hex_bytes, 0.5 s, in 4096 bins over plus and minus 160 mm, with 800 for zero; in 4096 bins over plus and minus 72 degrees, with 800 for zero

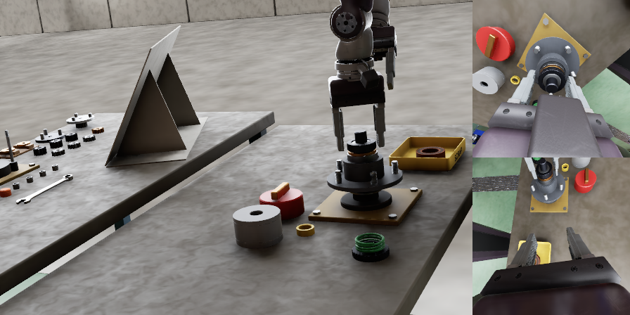R 248 330 1631, -17 77 -62, -96 0 26, 60. L 182 390 1406, -1 100 1, 100 1 -3, 62. Base. Camera 520, -3 27 96, 99 12 0

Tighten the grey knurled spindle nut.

8008008008008008005D87FD80080180880615D55C800800800
